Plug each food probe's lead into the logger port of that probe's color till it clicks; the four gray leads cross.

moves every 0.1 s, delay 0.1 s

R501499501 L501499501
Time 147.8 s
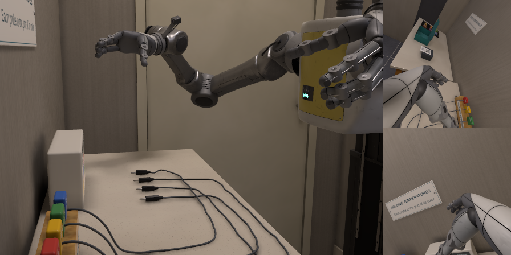C511 R454504533488540409405470499104t509490633i525612635m507613635r489613631e513539647 L541507399407536495481463591104t509510633i525388635m507387635r489387631e655498386

Ri499500500m500498500
Ri497500500m499479498r500489501
Ri494500500m498453484r499455493
Ri493500499m500442458r499437468
Rm501459454r500448443
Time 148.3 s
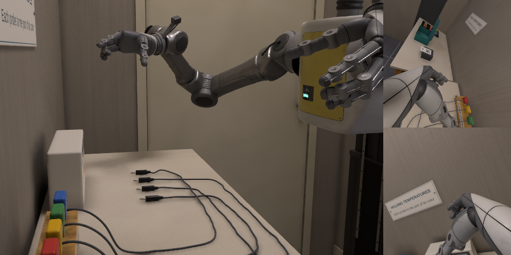C511 R454504534488540409405470499087t509490633i520612635m505575626r488581629e513539647 L541507399407536495481463591104t509510633i525388635m507387635r489387631e655497386

Rm502483468r500477450
Rr501495477
Rm500499493r501499493
Rm500500495r501500497
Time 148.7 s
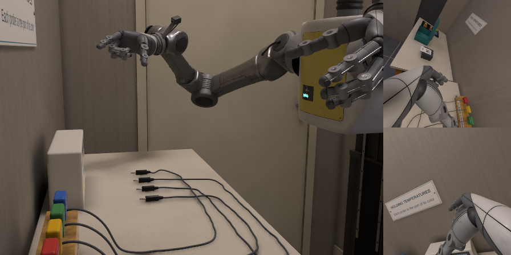C511 R454504534488540409405470499073t509490633i517612634m507547585r488543574e513539647 L541507399407536495481463591104t509510633i525388635m507387635r489387631e655497386

Rt500502501i499498501
Rt501506501i500491502
R502500500t502509501i500487502
R502501500t502510500i500487500
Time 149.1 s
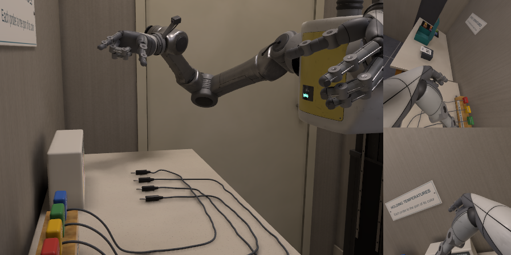C511 R454504534488540409405470499067t509493634i516606636m507547580r489543571e513539647 L541507399407536495481463591104t509510633i525388635m507387635r489387631e655497386

Ri500490498
Ri500491495
Rt501502498i500491492
Rt501505499i500491490
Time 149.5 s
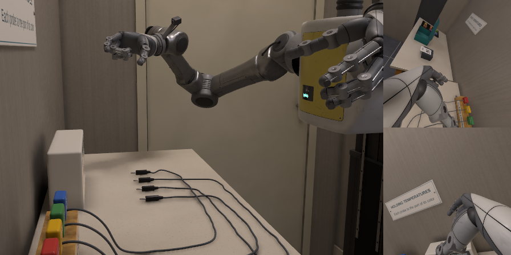C511 R455505533488540409405470499050t511502634i517590632m507547580r489543571e513540647 L541507399407536495481463591104t509510633i525388635m507387635r489387631e655497386

Rt502508496i500491493
Rt502510493i500491496
R502498501t503510490i501490499
Rt503510492i501495500
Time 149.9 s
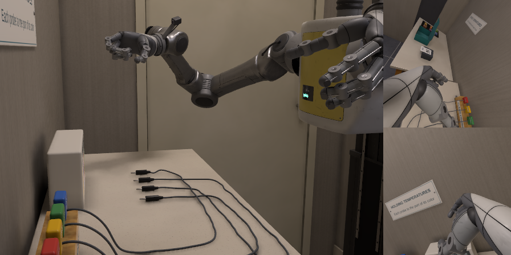C511 R455505533488540409404470499033t513513628i517578623m507547580r489543571e513540647 L541507399407536495481463591104t509510633i525388635m507387635r489387631e655497386

Rt502510496i501495500
Rt501508499i500496500
Rt501507500i500496500
Rt501505500
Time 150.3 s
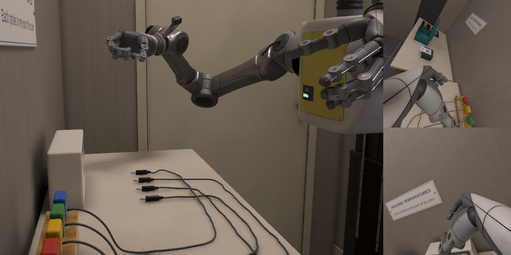C511 R455504533488540409405470499019t515524622i518572624m507547580r489543571e513540647 L541507399407536495481463591104t509510633i525388635m507387635r489387631e655497386

Rt501504500
R502500498499499499500t500500499
R504502491498498496500t500503499i501495499m500500499r500500499
R507504480497496491500t500502500i500499500m500501500r500501500e488498487
